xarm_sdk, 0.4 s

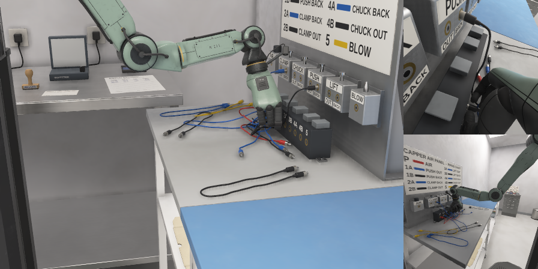R 691 38 35, 27 30 -92, -9 -94 -33, 10, tips 23 37 129, 23 79 131, 8 53 89, -13 48 80. Base. Camera 219 -1326 477, 17 93 -32, 98 -18 -1
arm.set_servo_cartesian([691.1, 38.5, 34.8, -160.1, -13.0, -10.4])
arm.set_gripper_position(74)
arm.move_thumb(22.5, 36.5, 128.6)
arm.move_index(23.1, 78.6, 130.8)
arm.move_middle(7.5, 52.6, 89.0)
arm.move_ring(-13.3, 48.4, 79.9)
base.move(0.0, 0.0, 0.0)

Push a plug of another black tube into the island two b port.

arm.set_servo_cartesian([686.3, 38.3, 47.5, -160.1, -13.0, -10.4])
arm.set_gripper_position(62)
arm.move_thumb(22.4, 36.7, 128.5)
arm.move_index(23.3, 75.9, 130.4)
arm.move_middle(7.4, 52.9, 89.2)
arm.move_ring(-13.3, 48.8, 79.7)
